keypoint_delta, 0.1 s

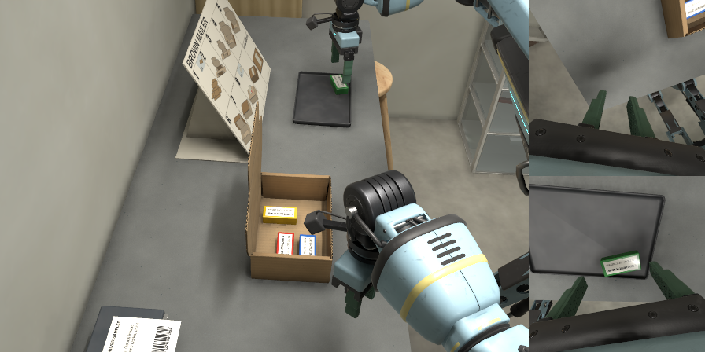R 210 831 1364, 1 100 0, -18 0 98, 98. L 150 728 532, 0 100 1, 64 -1 77, 34. Base. Camera 901, 0 67 74, 100 -1 0

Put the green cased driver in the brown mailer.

R500511503500500500500500500 L500500500 B500500500
